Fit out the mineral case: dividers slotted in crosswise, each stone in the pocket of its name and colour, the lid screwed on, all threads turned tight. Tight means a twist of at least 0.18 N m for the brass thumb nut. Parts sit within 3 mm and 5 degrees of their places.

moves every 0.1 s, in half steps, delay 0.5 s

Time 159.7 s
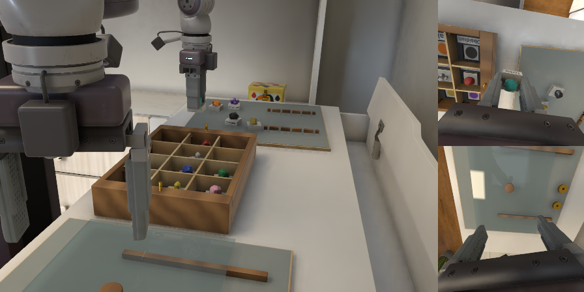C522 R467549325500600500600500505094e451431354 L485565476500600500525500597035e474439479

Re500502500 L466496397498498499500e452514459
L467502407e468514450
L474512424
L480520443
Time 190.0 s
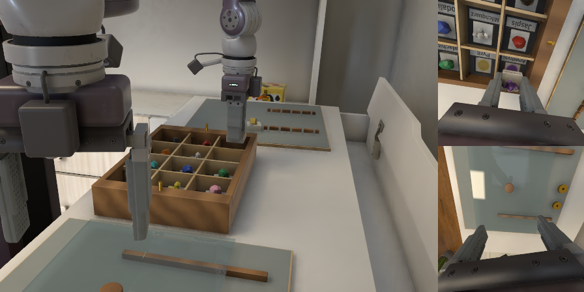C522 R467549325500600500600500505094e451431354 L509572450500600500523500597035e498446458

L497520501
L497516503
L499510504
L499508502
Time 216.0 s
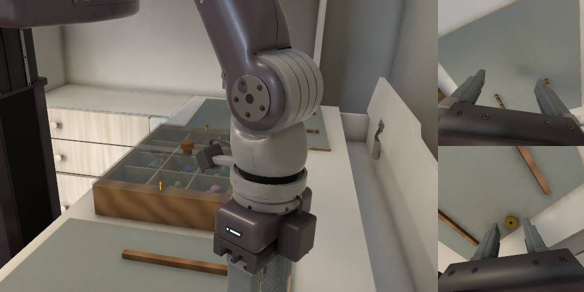C522 R509580333500600500567500574044e476469362 L515564531500600500566500575094e506437528

R500498500
R498496499
R497484501
R497468501
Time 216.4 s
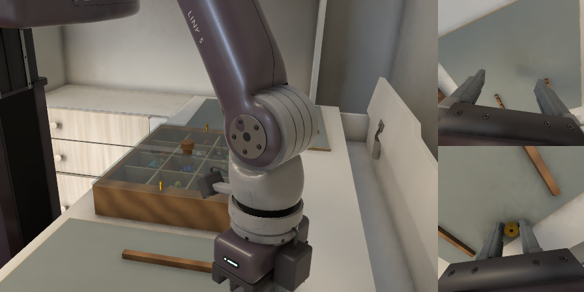C522 R509586333500600500568499573024e475474362 L515564531500600500566500575094e506437528

R497448501
R499434504
R498434520500492500500
R493444542500482500500
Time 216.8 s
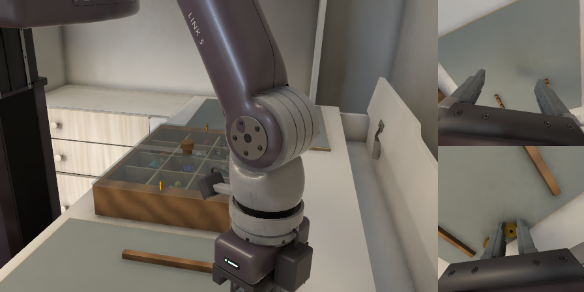C522 R509584333500600500568500573024e476473362 L515564531500600500566500575094e506437528

R490460570500468500500
R486478596499458502500
R485490611501452503500
R484496615502450501500
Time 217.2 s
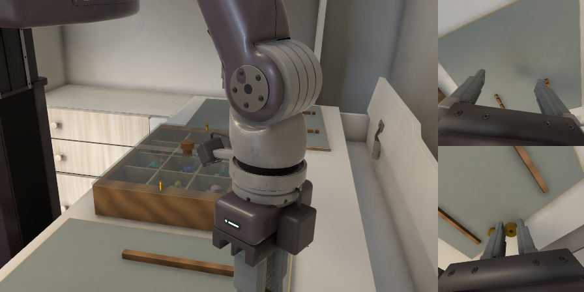C522 R509572335501600500566500575024e476460363 L515564531500600500566500575094e506437528

R484498615502448501500
R484498617500448500500
R484498617500448500500
R484498617502448501500
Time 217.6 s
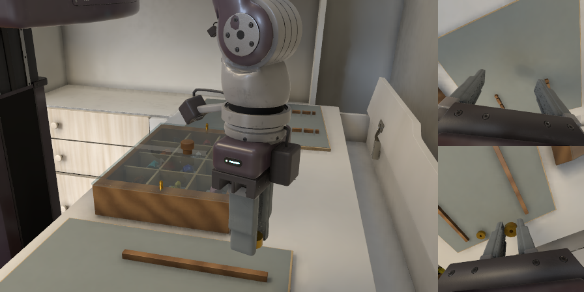C522 R506567354500600499542501591024e478449373 L515564531500600500566500575094e506437528

R484500617502448501500
R484500617502448501500
R484498617502448501500
R482498616502448501500
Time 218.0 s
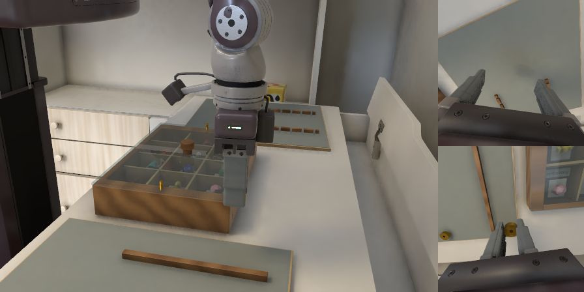C522 R504566379500600499504501600024e482444388 L515564531500600500566500575094e506437528

R484498617502448501500
R481500618502448501500
R484500617500448500500
R484500617500448500500
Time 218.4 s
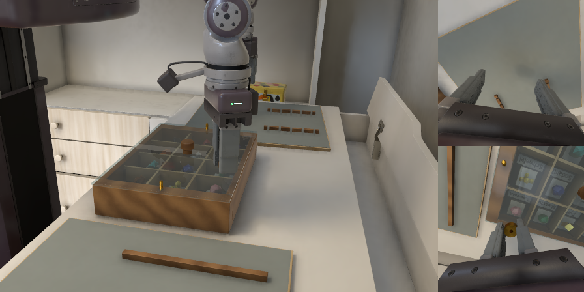C522 R500566404500600499465501594024e484442407 L515564531500600500566500575094e506437528

R482498614502450501500
R484498608502452501500
R484500596502456501500
R488500584502462501500
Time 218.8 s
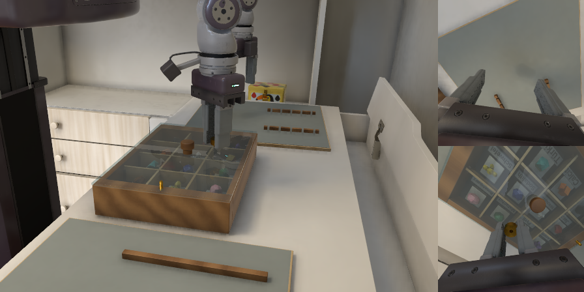C522 R498566430500600499432501573024e482441427 L515564531500600500566500575094e506437528

R489500566502470501500
R492498550503478499500
R493498534502486501500
R495498523502490501500
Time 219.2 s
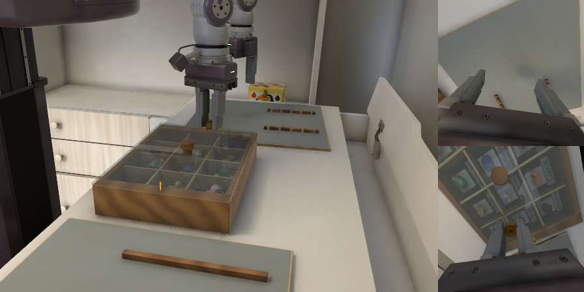C522 R495566453500600499411501545024e477442445 L515564531500600500566500575094e506437528

R496500511
R499502504
hold
hold
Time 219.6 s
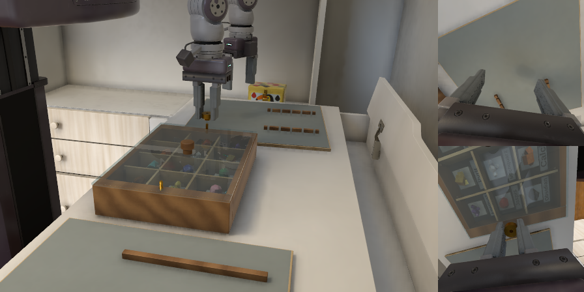C522 R493566465500600499404500528024e474444452 L515564531500600500566500575094e506437528

hold
hold
R497498497
hold
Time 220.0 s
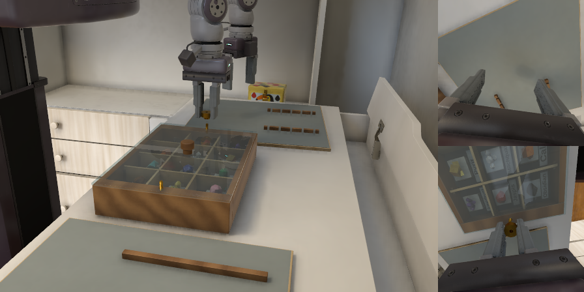C522 R493567466500600500403500526024e473444453 L515564531500600500566500575094e506437528

hold
R499500497
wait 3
R497502495
R500506494
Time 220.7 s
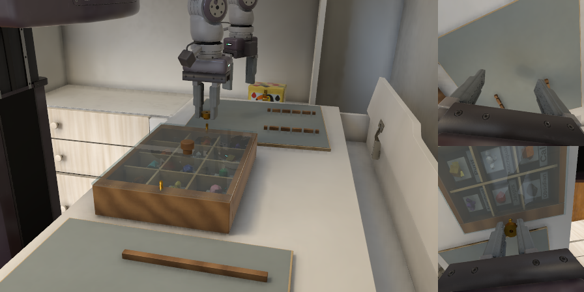C522 R493567466500600500403500526024e473444453 L515564531500600500566500575094e506437528

R499506496
R499506497
R498506499
R498504499
R499504497
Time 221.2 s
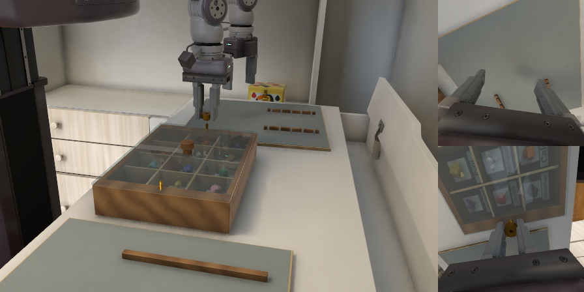C522 R493568465500600500403500526024e474445453 L515564531500600500566500575094e506437528

R497504497
R496506499
R498506499
R498504499
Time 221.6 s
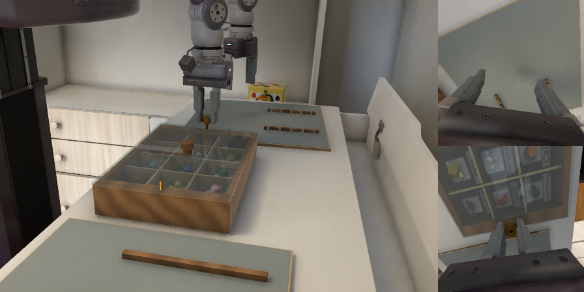C522 R493569465500600500403500526024e474447453 L515564531500600500566500575094e506437528

R498504499
hold
hold
R498498499
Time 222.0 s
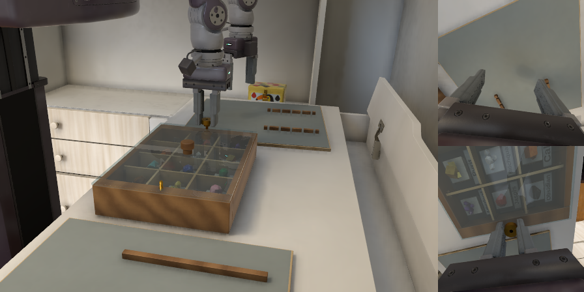C522 R493571465500600500403500526024e475448453 L515564531500600500566500575094e506437528

hold
hold
hold
R498498499500500500519
hold
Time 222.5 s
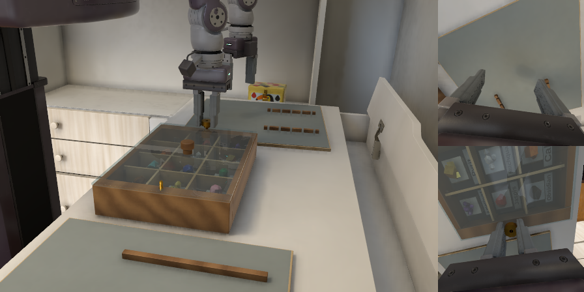C522 R493571465500600500403500526023e475448453 L515564531500600500566500575094e506437528

hold
hold
hold
R499494497
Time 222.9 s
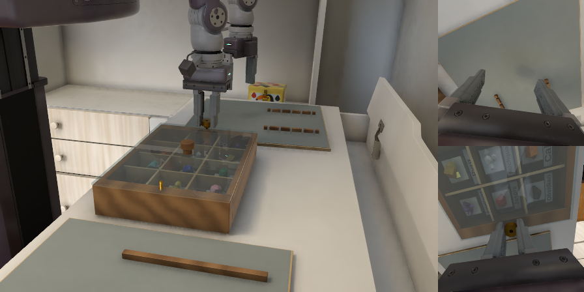C522 R493571465500600500403500526037e475448453 L515564531500600500566500575094e506437528

R499486497
R498480499
R497476497
R500474475
R504474440500502500500
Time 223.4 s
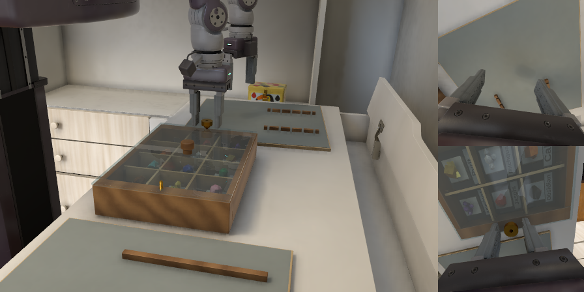C522 R493571465500600500403500526042e475448453 L515564531500600500566500575094e506437528

R507482408500506500500
R509490387500508500503
R509496379498508499500
R508500377498510499500
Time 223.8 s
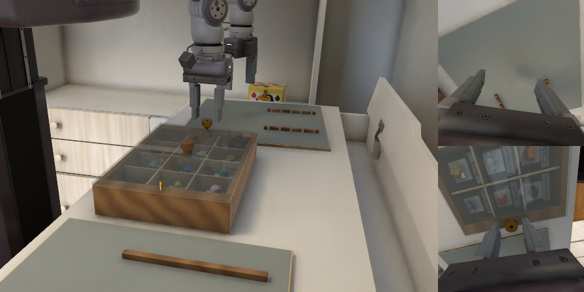C522 R493566463500600500403500526042e474443451 L515564531500600500566500575094e506437528

R508500377498510499500
R508498377498508499500
R509498375500508500500
R511500375500508500500
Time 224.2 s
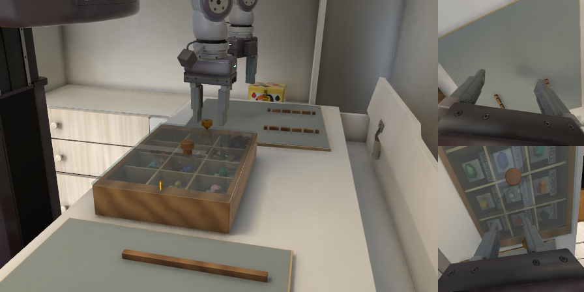C522 R496564441500600500405500531045e479439435 L515564531500600500566500575094e506437528

R511500373498508499500
R509498373498510499500
R511498375498510499500
R511498375498508499500
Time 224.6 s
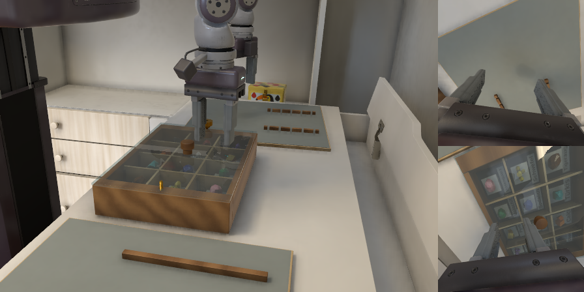C522 R498564414500600500407500537045e483438414 L515564531500600500566500575094e506437528

R509500375498508499500
R509500375498508499500
R511500375498508499500
R511500375498508499500
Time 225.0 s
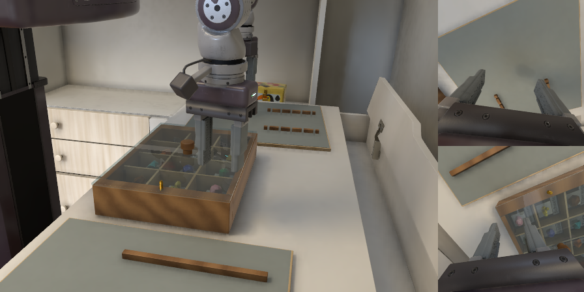C522 R500564387500600501410500544045e482440393 L515564531500600500566500575094e506437528

R511502375497510501500
R510504377497510501500
R509508381498508499500
R508514389498508499500
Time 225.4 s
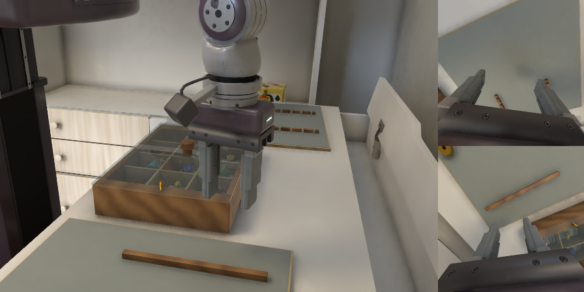C522 R502564361500600501413500549045e477444376 L515564531500600500566500575094e506437528

R507524412498506499500
R504536442
R501536471496502499500
R501528490
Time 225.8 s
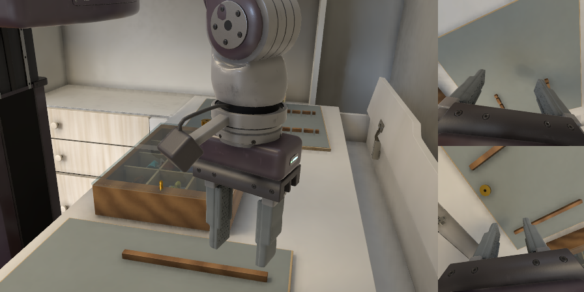C522 R505565334500600501416499555045e473453362 L515564531500600500566500575094e506437528

R500516500498500499500
R499508502
hold
hold
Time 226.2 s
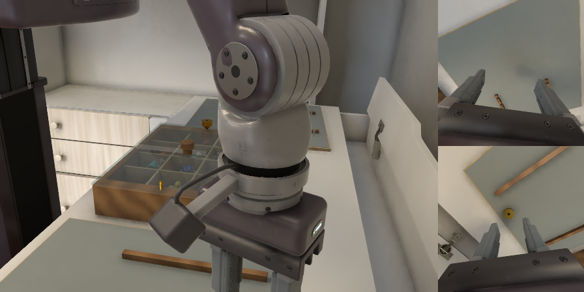C522 R506572320500600501418500558045e471466356 L515564531500600500566500575094e506437528

hold
hold
hold
hold
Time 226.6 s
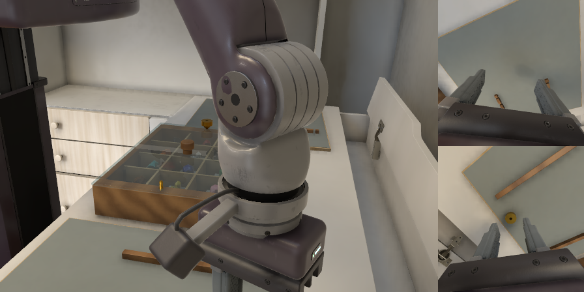C522 R506574320500600500418500558045e471469356 L515564531500600500566500575094e506437528

R499498504
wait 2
R498508499500496500500 L496498494500492500460
R496520499500490500500 L492498487500484500460
R496534499500488500500 L490498478500472500463
R498544499500490500500 L488496467500458500500
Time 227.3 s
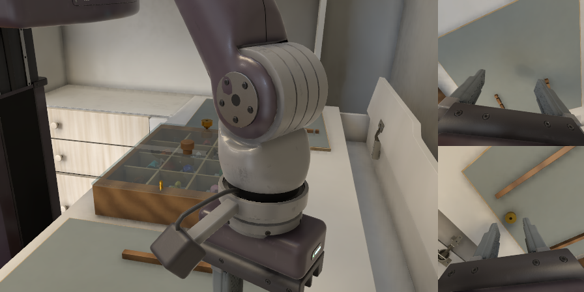C522 R506574320500600500418500558045e471469356 L515564531500600500566500575094e506437528

R498538499500494500500 L485496455498444499500
R498524499501498498460e500522500 L483496448498436499500e507496458
R498510499499500497460 L480494445498430499500e510496455
R497500501498500499466 L480494445498426499500
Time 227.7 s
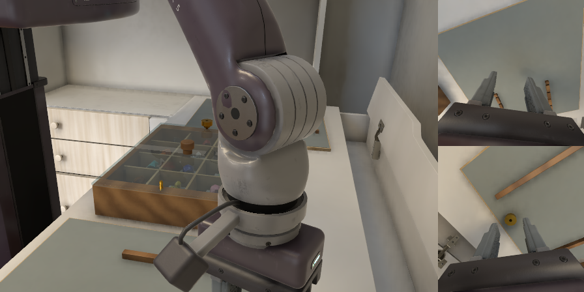C522 R506579320500600500415500553045e471474356 L514564528500600501556500583042e507437525

R497486503 L480496445498426499500
R499468502 L480494443500426500500
R500448500 L478494443500426500500
R497434503500498500500e497444503 L480496443498426499500e496498467
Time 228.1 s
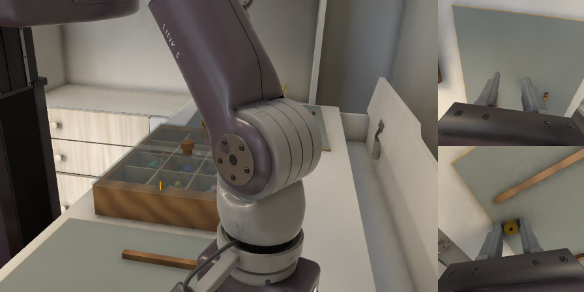C522 R506585320500600500414500551024e471480356 L510563517500600501512499599042e508436516

R490434518502490501500 L480496445498426499500
R483442539502482501500 L480494445500426500500
R473458565499468502500 L480494443498426499500
R464476585499454502500 L482496444498428499500
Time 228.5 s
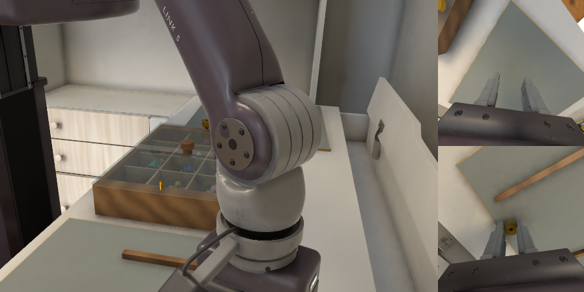C522 R506579320500600499414501550024e472473356 L506562504500600501457499590042e508435504

R459488600502448501500 L482496446498428499500
R455494607502444501500 L480496445498426499500
R454496609501442503500 L480494445498426499500
R455496607501444503500 L482494446498428499500
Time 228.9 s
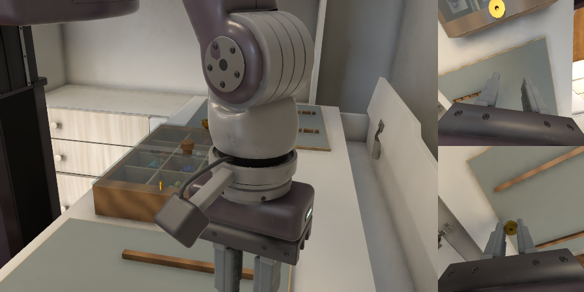C522 R503568327501600499407501537024e471456359 L502561491500600501415500553042e506434490

R455496607500444500500 L484496453498436499500
R455496607500442500500 L486496460500444500500
R456498604502446501500 L489496467500456500500
R460498599501450503500e499492561 L493498475498468499500e492496487
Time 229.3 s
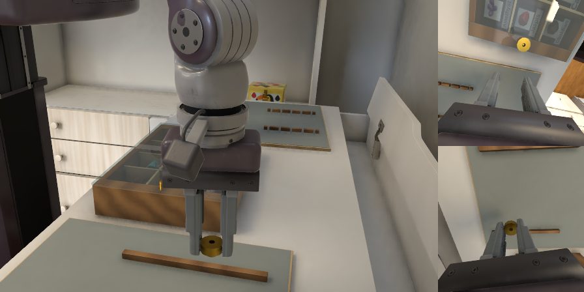C522 R494566350500600499400500497024e472445368 L498561478500600501400500501042e501434477

R464498587499454502500e482498568 L495498484498478499500e496500486
R467498576500460500500e475500564 L495498490498484499500e499500489
R472498560500468500500e482500549 L496500494e502502492
R479500546500476500500e491500535 L498502499500498500500
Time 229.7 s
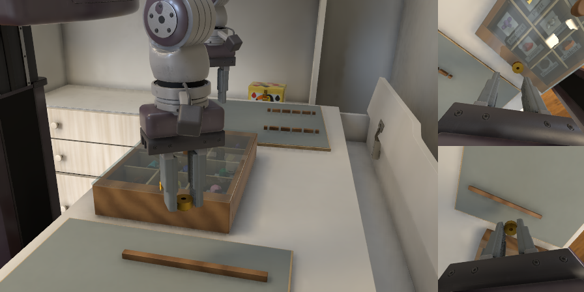C522 R485566372500600499410500456024e474440379 L495560469500600501409501459042e496433467

R486500531500484500500 L499502502
R489500520499490502500
R493500510
R496502505
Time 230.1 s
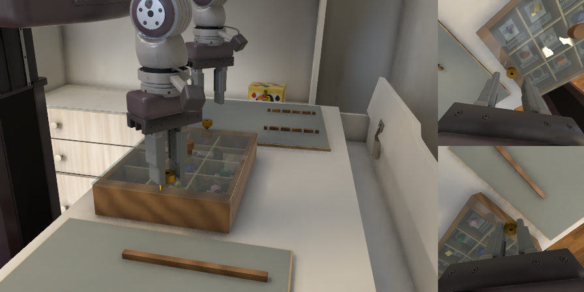C522 R478565388500600500427500432024e468440393 L494560466501600500415501448042e495433465

hold
hold
hold
R497500501 L497502501
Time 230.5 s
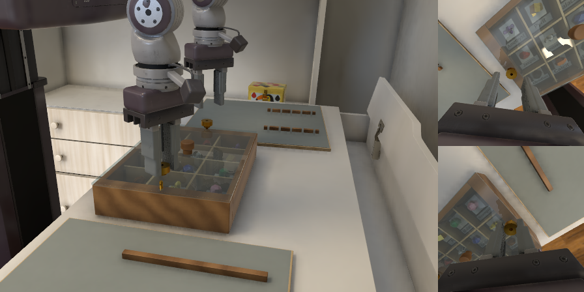C522 R476566393500600499433499426024e466440397 L494560466500600500415501448042e495433465

R497502501 L497506501
R497502503 L497508501
R497504503502500501500e526502490 L497510501e503508499
L497510501e504512501
R497502501 L497510501e504510499
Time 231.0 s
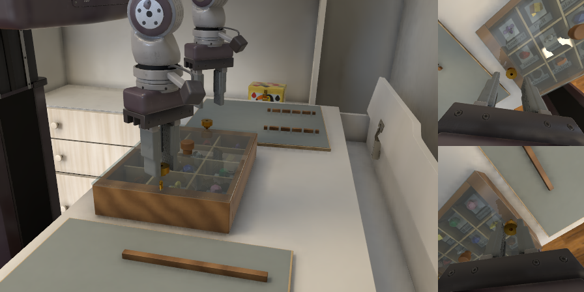C522 R476566393499600499433499426024e466440397 L494560466500600500415501448042e495434465

R497502501 L497508501e506510500
L497508501e505510497
R499500502 L497510503e507512498
R499502502 L497510503
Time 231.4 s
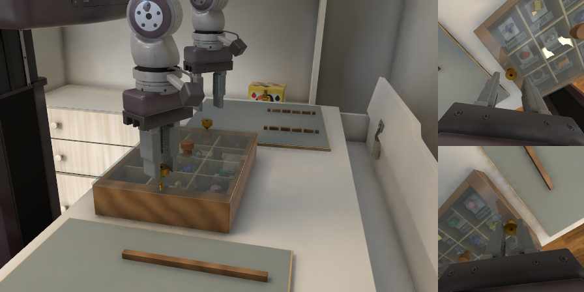C522 R476567394499600500433500426024e469441396 L494563466500600500415501448042e496436464

L497510501
R497502501 L497510501
L497510501
R497500501 L497510501
